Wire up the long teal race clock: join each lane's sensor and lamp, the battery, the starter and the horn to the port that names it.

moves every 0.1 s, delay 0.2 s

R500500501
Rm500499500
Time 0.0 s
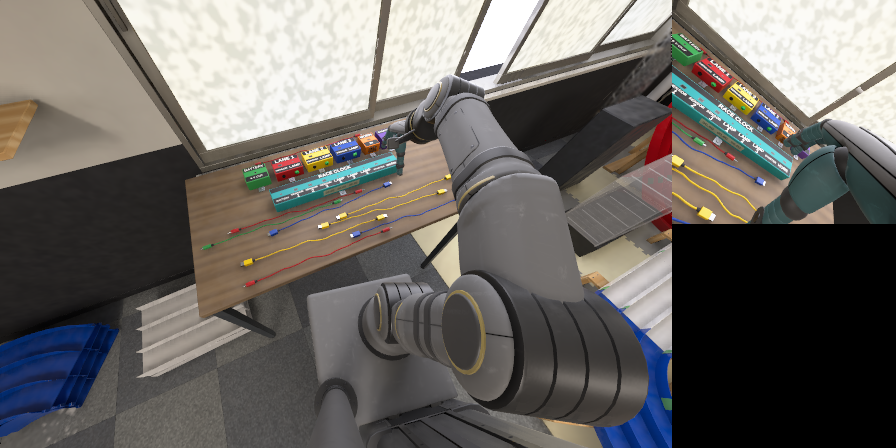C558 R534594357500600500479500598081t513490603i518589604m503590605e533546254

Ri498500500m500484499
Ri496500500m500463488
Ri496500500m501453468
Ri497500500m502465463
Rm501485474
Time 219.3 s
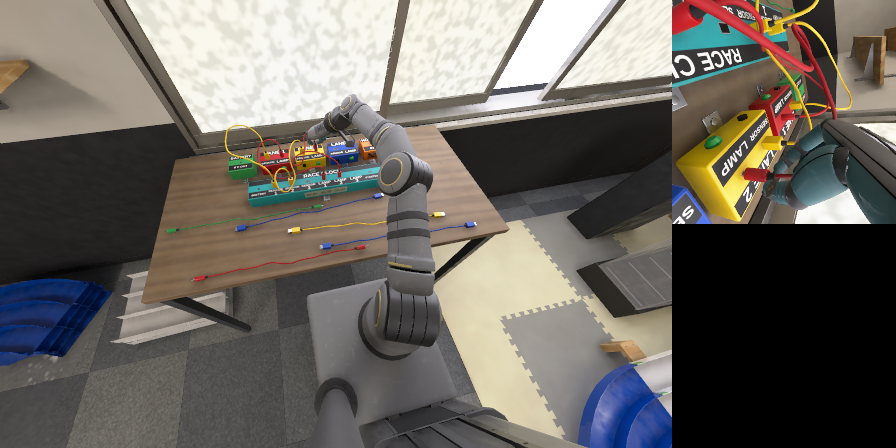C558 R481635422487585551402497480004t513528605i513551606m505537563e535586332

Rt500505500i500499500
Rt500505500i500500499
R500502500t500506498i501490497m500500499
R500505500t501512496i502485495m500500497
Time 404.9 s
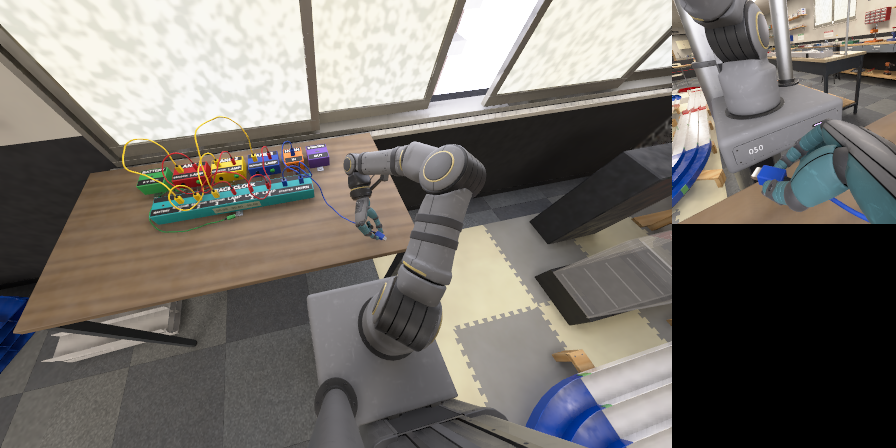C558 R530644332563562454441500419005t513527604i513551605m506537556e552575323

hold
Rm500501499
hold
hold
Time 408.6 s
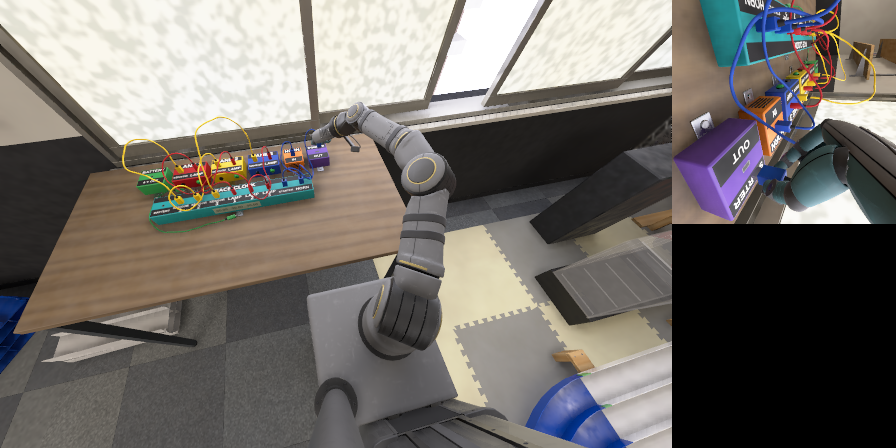C558 R484635422484577562403498477004t514527604i513550605m506538553e547586330

hold
hold
Rm500500501
R500500500500499500500
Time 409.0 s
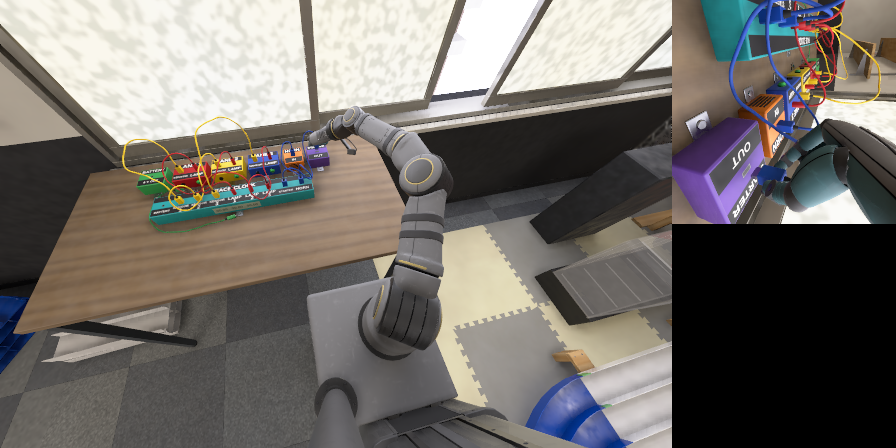C558 R482636422484575564403498478005t514527604i513551605m506538553e546587330

R501502500500498500500
R501504500501497500500t500505499i501495499
R501504500m500500501
R500503500
R500503500
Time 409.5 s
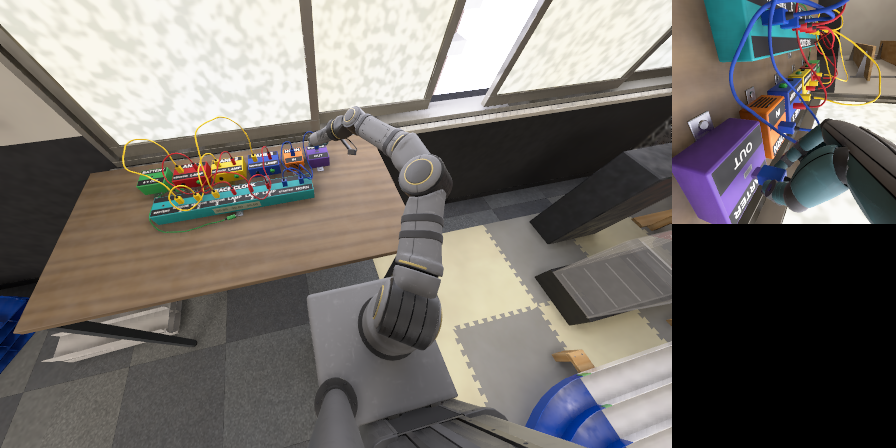C558 R482637422483575563403498476005t514527604i513551605m506538553e546588331

R500504500
R500504500m500499501
R500504499
hold
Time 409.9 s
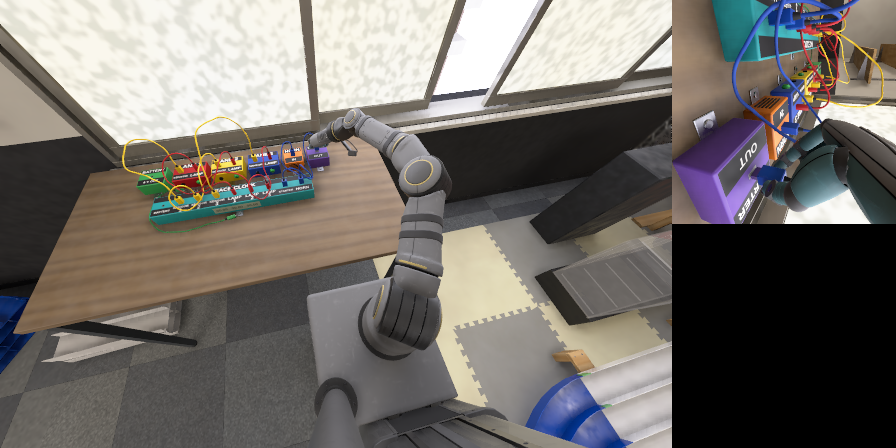C558 R482638422482575564403498475006t514527604i513551606m506538554e546588331

Rt502506498i501494498
Rt503507498i501493497m500501499
Rt503508498i501491497
Rt502510497m500501498
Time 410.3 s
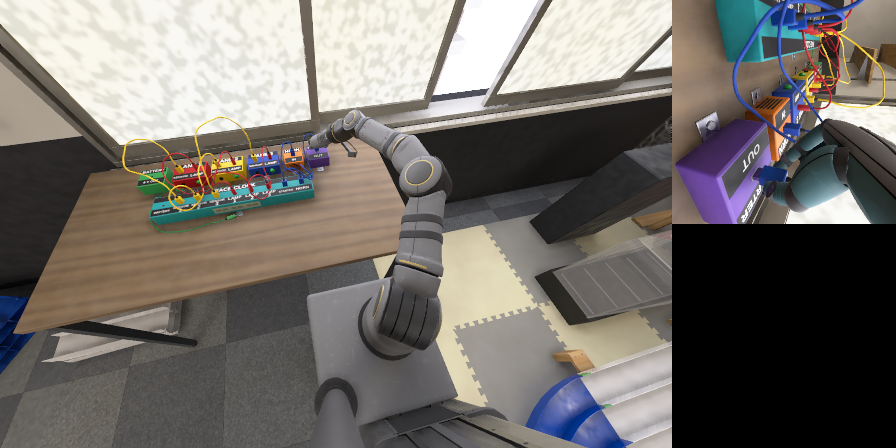C558 R482639422482575564403498475005t512527604i513551605m506537555e547589331

Rt502511497i501490497
R501501501499500499500i502489497
R500501501495500498500t503511497
R500500501491500497500i502489496
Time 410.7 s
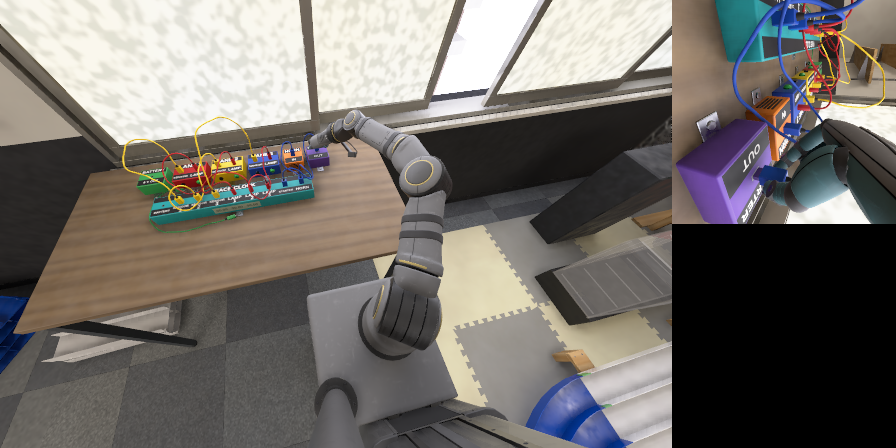C558 R482639422482575564403498475005t513527604i513551605m506538553e547589331

R500501501488500497500
R500501502488500497500
R500501501491500498500
R500501501
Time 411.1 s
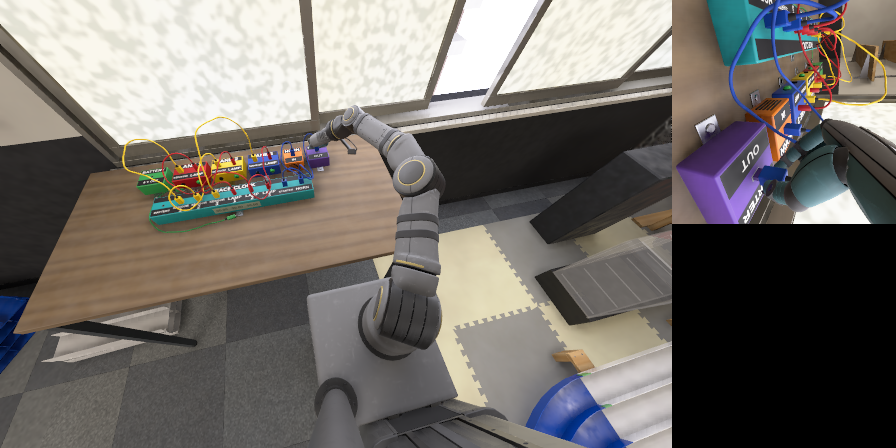C558 R482639422484580558403499475005t513527604i513551605m506538553e543589332

hold
hold
hold
R501501500500501501500t503515495i502486495
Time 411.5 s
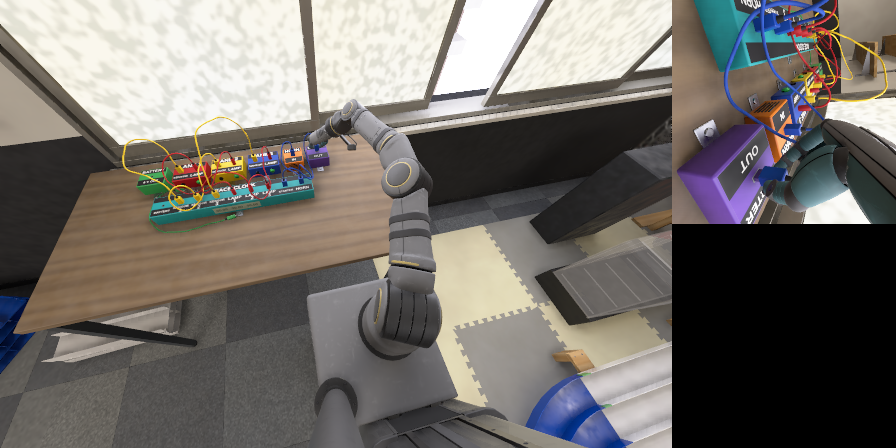C558 R482639422485584552403498475005t513527604i513551605m506538553e538592333

R501502500499502502500t504525489i504476489m500500501
R502503500499502502500t506533482i507469482
R502504500499502502500i507468481
R502505500499502502500m500500499
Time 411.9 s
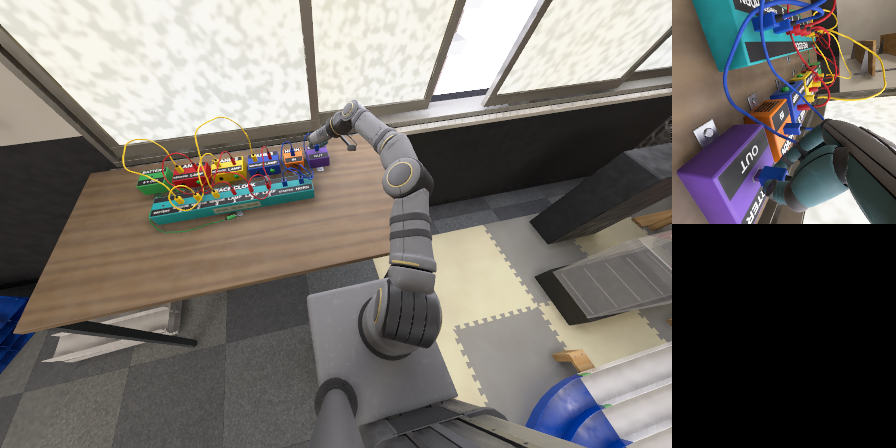C558 R482639423485584552403497476004t513528604i514550605m506538553e539592333

R501506500499502502500
R501507499499502502500
R502507500499502502500
R502506500
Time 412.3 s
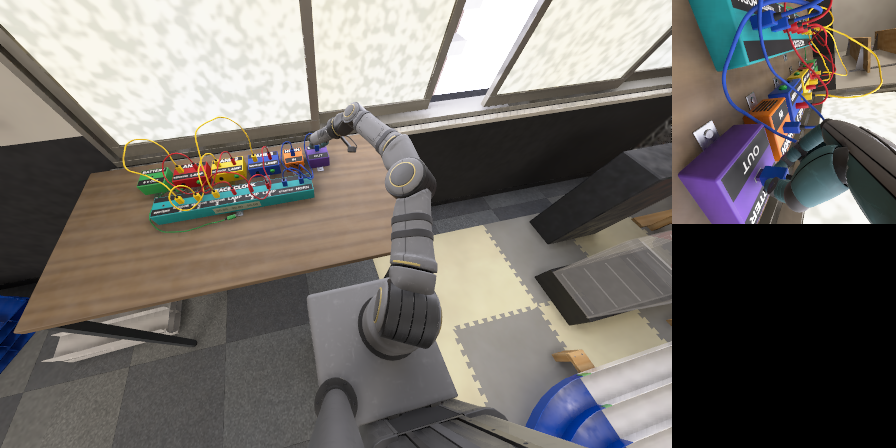C558 R482640423484584552402494479003t513529603i513551605m506538553e540592333

R501506500
hold
hold
R499506502496498496500
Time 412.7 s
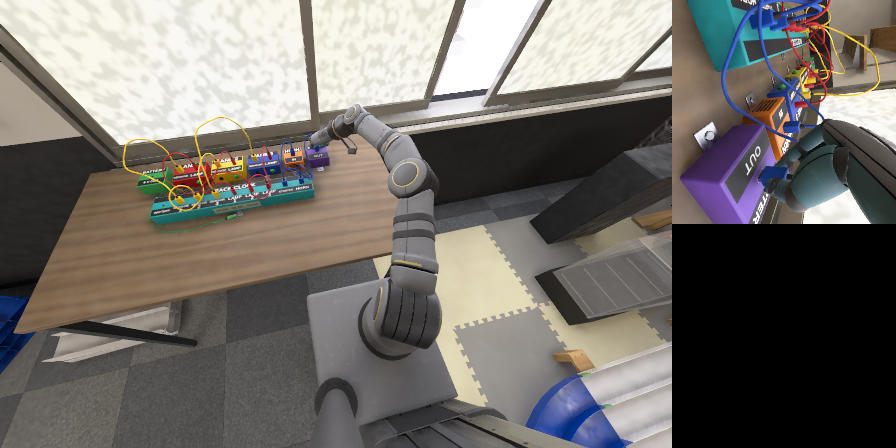C558 R482640423483584552402492480003t513529603i513551605m506538553e541592333

R498505504493496492500
R498507503493497493500
R499508501495500497500
R501510500
